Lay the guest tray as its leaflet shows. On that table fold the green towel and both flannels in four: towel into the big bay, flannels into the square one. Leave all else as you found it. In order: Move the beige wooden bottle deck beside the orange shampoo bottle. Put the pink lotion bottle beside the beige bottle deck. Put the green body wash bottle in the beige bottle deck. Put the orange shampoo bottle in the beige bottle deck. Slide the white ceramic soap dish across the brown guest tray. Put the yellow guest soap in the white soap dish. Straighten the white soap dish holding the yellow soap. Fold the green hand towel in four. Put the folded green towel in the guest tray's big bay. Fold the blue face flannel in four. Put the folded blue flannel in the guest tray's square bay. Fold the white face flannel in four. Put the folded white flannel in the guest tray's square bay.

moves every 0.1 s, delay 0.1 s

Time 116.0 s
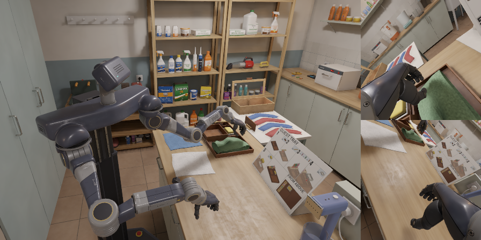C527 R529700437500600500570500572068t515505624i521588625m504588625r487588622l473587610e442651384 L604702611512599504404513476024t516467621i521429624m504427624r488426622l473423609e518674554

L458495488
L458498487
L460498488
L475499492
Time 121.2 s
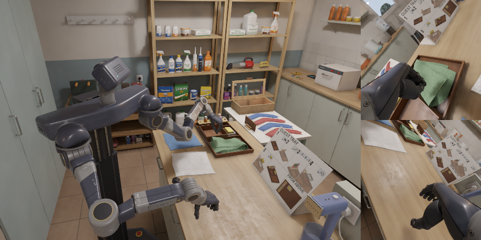C527 R529700437500600500570500572068t515505624i521588625m504588625r487588622l473587610e442651384 L567701615507600497407507535000t514454621i523449626m503450625r488452620l472447610e506678567

Lt500503500
L499501498
L502509491501504502500
L506518483502509503500m500501500
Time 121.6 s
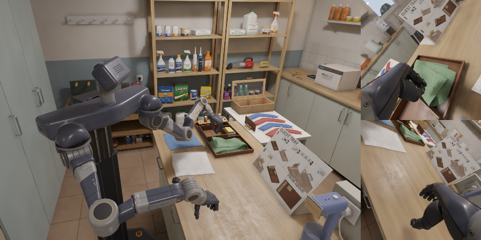C527 R529700437500600500570500572068t515505624i521588625m504588625r487588622l473587610e442651384 L567701615507600497407507535000t513459622i522451625m503449625r487449622l472447610e506678566

L508522480502510503500
L507522481502510503500
L504520486501507503500i500499500
L501518492500503501500t501498500
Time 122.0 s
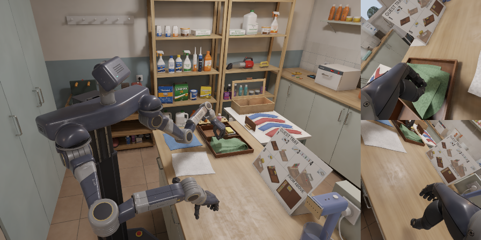C527 R529701437500600500570500572068t515505624i521588625m504588625r487588622l473587610e442651384 L570710607501600500412501548000t513459622i522451625m503449626r487449622l472447610e507680563

L499516496500501500500m501501499
L499514498i500498501
L500512497
L500509495i499500500r500501500l500501500
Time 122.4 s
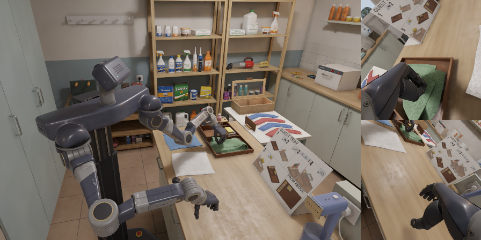C527 R528700437500600500570500572068t515505624i521588625m504588625r487588622l473587610e442651384 L571718605500600500414500551000t513460622i522452625m504450625r487449622l472447610e506682562

L501505493t503484494i499509496m500504498r500502499l500504500
L501502490t505470486i498517492m500508496r501504498
L501501489t507463479i497521489m501509495r501504498
L502501489
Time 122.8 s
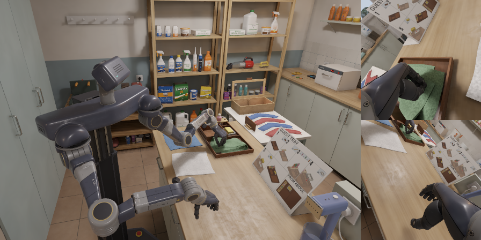C527 R528700437500600500570500572068t515505624i521588625m504588625r487588622l473587610e442651384 L571720602500600500414500550000t513456622i522453624m504451624r488452620l472450610e505684560

L501501492t508467481
Lt508468481m500511494
hold
hold
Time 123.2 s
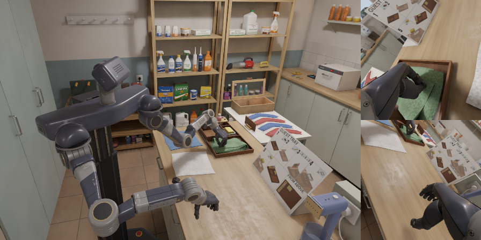C527 R528700437500600500570500572068t515505624i521588625m504588625r487588622l473587610e442651384 L572720600500600500414500550000t513453621i521454624m506449625r488455619l472451610e505685558

hold
L499500498i497520489
L499499497
L500499495
L500500492
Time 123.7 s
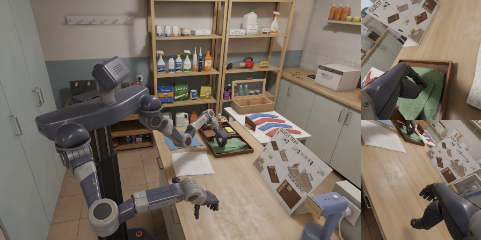C527 R528700437500600500570500572068t515505624i521588625m504588625r487588622l473587610e442651384 L572720600500600500414500550000t513453621i521454624m508448626r488455619l472451610e505685558

L501500491
L501500491
L500500494
hold
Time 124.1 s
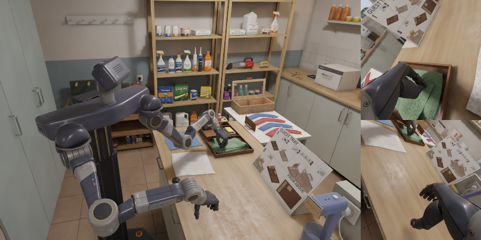C527 R528700437500600500570500572068t515505624i521588625m504588625r487588622l473587610e442651384 L573720597500600500414500550000t513453621i521454624m508448626r489455619l472451610e505686556

hold
hold
hold
hold
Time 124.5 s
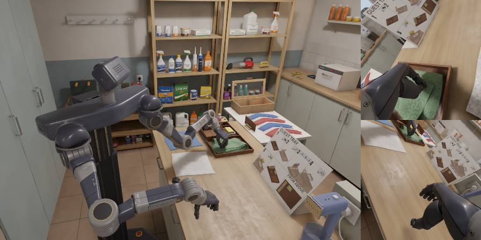C527 R528700437500600500570500572068t515505624i521588625m504588625r487588622l473587610e442651384 L573720596500600500414500550000t513453621i521454624m508448626r489455619l472451610e505686556

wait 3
L498492498500507501500t507469481i497519489
L498485498501514502500t506476487i498514493m497510494r500498501l500498500
L498487499501514501500t503499498i499498499m497499498r499488502l499491500
L498494499501512500500t502509503i500491502m497497499r499490502l500493500
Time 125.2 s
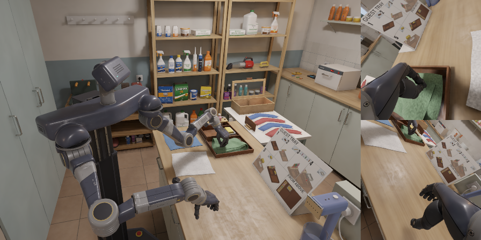C527 R529701437500600500570500572068t515505624i521588625m504588625r487588622l473587610e442651384 L573716596498600501421498561000t512452621i521453624m506447626r488454620l472450609e507683558

L498497499501512501500t503519504i501483501m499492499r499485501l499485500
L499498499501511501500t503511503i500492500m499496500r500495501l500495500
L499499499500511500500t501514501i500489499m499490500r500490500l499489500
L498499498500511500500t500503500i500498500m500497500r500497500l501498500
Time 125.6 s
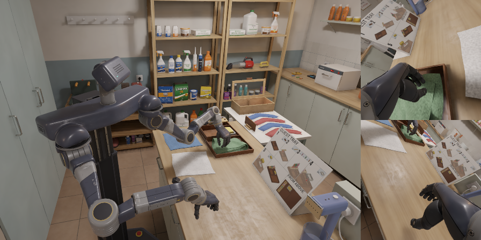C527 R529700437500600500570500572068t515505624i521588625m504588625r487588622l473587610e442651384 L573715595498600503433496574011t515466624i521440625m504441625r488440622l472438610e509679562

L498498498501511501500t500510500i500490500m500489500r500490500l500491500
L498498498501511501500t500503500i500497500m500496500r500496500l501497500
L499499499501511500500t500511500i500489500m500489500r500489500l500489500
L499499499501511500500t500503500i500497500m500498500r500497500l500497499
